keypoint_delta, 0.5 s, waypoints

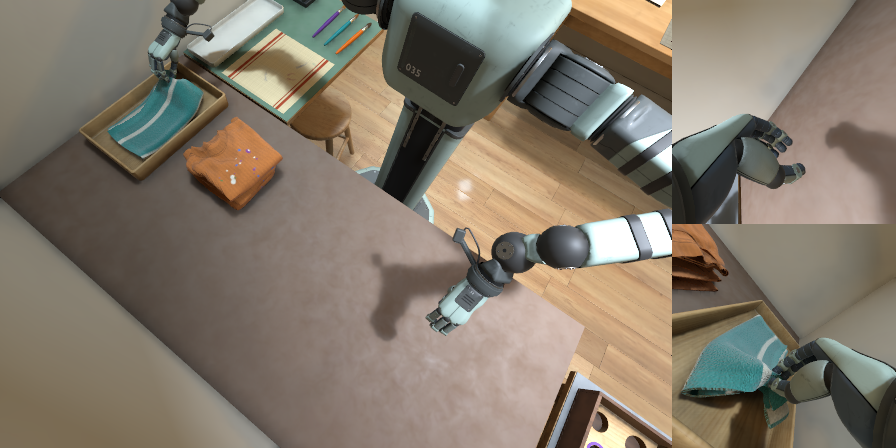R -430 750 740, -16 96 -23, -57 -28 -77, 4, tips 13 33 104, 18 49 106, 4 50 105, -10 44 103. L 256 681 82, -6 100 -7, 65 9 76, 27, tips 13 -20 104, 18 -59 105, 4 -60 105, -11 -60 103. Base. Camera 1616, 6 93 37, 100 -7 0

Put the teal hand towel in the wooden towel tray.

R492505491517502520521510526t501514495i499489496m500495498r500500500 L500500500503500504497500497t500500500i500499500m500500500r500500500 B500500500
